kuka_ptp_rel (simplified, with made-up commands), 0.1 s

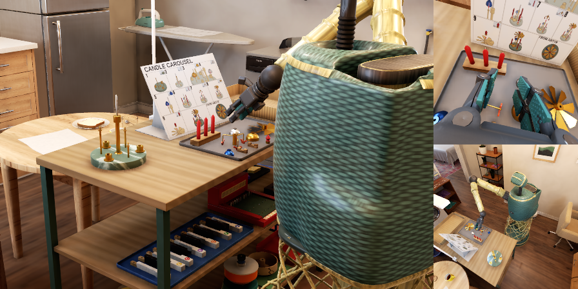R joints 137 44 28 133 39 43 103, 697 -209 117, 70 10 -71, 15 -99 0, 43. Torso joints 587. Base. Camera -851 1112 708, 74 -59 -33, -62 -79 2

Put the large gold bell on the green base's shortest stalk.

PTP_REL {A1 0.53, A2 1.49, A3 -1.23, A4 0.32, A5 -0.89, A6 -0.74, A7 -1.14}
GRIP(61.9)
